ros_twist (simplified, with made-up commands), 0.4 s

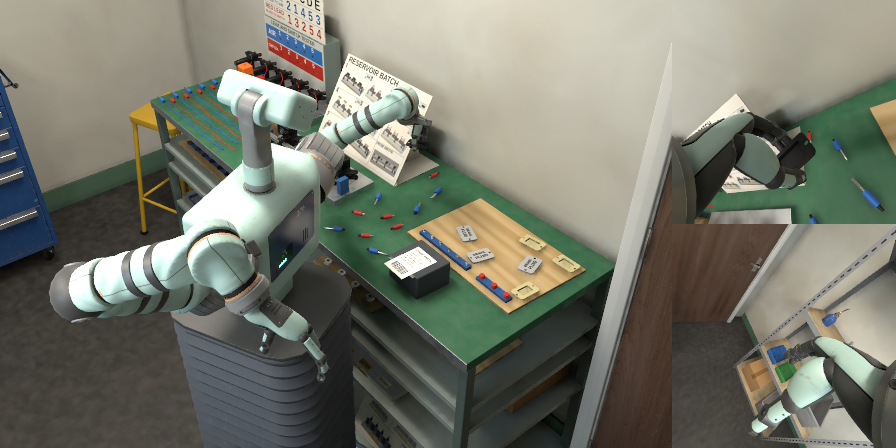R 354 -433 504, 0 0 -100, 100 0 0, 81, tips 13 -10 103, 18 89 104, 3 90 105. L 103 659 207, 1 0 -100, 3 -100 0, 36, tips 13 -14 105, 20 -62 106, 6 -63 105. Base. Camera 768 -1016 1284, -39 69 -60, 88 46 -4

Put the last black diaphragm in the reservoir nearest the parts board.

right_twist: {linear: {x: -0.001, y: -0.001, z: 0.000}, angular: {x: 0.00, y: 0.00, z: 0.00}}
right_gripper: {position: 0.081}
right_thumb: {thumb_x: 0.000, thumb_y: 0.000, thumb_z: 0.000}
right_index: {index_x: 0.000, index_y: 0.000, index_z: 0.000}
right_middle: {middle_x: 0.000, middle_y: 0.000, middle_z: 0.000}
left_twist: {linear: {x: -0.233, y: 0.000, z: 0.012}, angular: {x: 0.01, y: 0.00, z: -0.39}}
left_gripper: {position: 0.034}
left_thumb: {thumb_x: 0.000, thumb_y: 0.000, thumb_z: 0.000}
left_index: {index_x: 0.000, index_y: 0.000, index_z: 0.000}
left_middle: {middle_x: 0.000, middle_y: 0.000, middle_z: 0.000}
cmd_vel: {linear: {x: 0.000, y: 0.000}, angular: {z: 0.000}}
